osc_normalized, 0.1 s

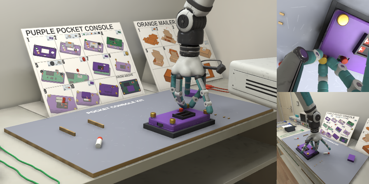R 457 123 60, 0 0 -100, 27 96 0, 12, tips 0 -13 147, 103 -34 137, 9 11 146, -8 12 147, -105 -34 136. Base. Camera -617 859 424, 86 -45 -25, -46 -89 2

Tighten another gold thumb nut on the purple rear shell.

[-0.003, 0.005, -0.001, -0.005, 0.006, -0.305, 1.00, 0.000, 0.000, 0.000, 0.000, 0.000, 0.000, 0.000, 0.000, 0.000, 0.000, 0.000, 0.000, 0.022, 0.011, 0.018, 0.000, 0.000, 0.000]
